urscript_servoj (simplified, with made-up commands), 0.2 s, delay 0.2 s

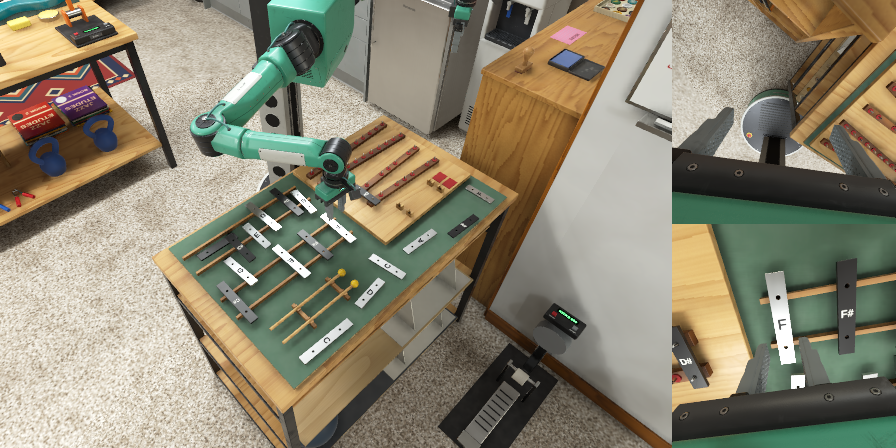R joints 119 108 -114 108 -97 96 28, 352 -650 93, 0 0 -100, -46 -89 0, 34. L joints 111 22 -89 93 -69 98 -107, 550 33 310, 0 0 -100, 0 -100 0, 110. Torso joints 604. Base. Camera 643 -1479 1054, -22 62 -76, 94 33 0
right: servoj([2.0692, 1.8831, -1.9823, 1.8812, -1.6926, 1.6780, 0.4956])
right: rq_move(177)
left: servoj([1.9458, 0.3793, -1.5518, 1.6285, -1.2118, 1.7044, -1.8642])
left: rq_move(0)
set_torso([0.604])
set_base([0.000, 0.000, 0.0000])

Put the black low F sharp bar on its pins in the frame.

right: servoj([2.0587, 1.9402, -1.9547, 1.7095, -1.7415, 1.6723, 0.2670])
left: servoj([1.9456, 0.3801, -1.5520, 1.6279, -1.2119, 1.7047, -1.8655])
set_base([0.000, 0.000, -0.0003])
